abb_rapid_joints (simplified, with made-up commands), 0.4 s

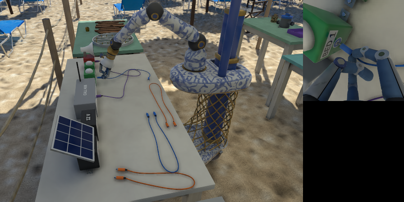R joints -6 50 -28 93 61 27 121, 661 -124 43, 43 -2 -90, -90 3 -43, 13, tips 0 29 102, 8 1 138, -7 1 138. Torso joints 522. Base. Camera 656 1270 735, -20 -82 -54, -97 23 1
MoveAbsJ [-6.1,49.6,-28.1,92.8,61.2,26.9,120.9], v10, fine, tool0;
g_MoveTo 13.1;
Set_thumb [0.0,28.7,102.1];
Set_index [7.5,1.2,137.9];
Set_middle [-7.3,1.0,137.9];
Set_torso [521.8];
Set_base [0.0,0.0,0.0];

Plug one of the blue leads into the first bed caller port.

MoveAbsJ [-3.9,48.1,-24.8,95.3,66.0,23.1,114.6], v40, fine, tool0;
g_MoveTo 13.3;
Set_thumb [0.0,27.9,101.5];
Set_index [-7.5,-1.8,127.9];
Set_middle [7.7,-2.1,128.0];
Set_torso [523.3];
Set_base [0.2,0.0,0.0];
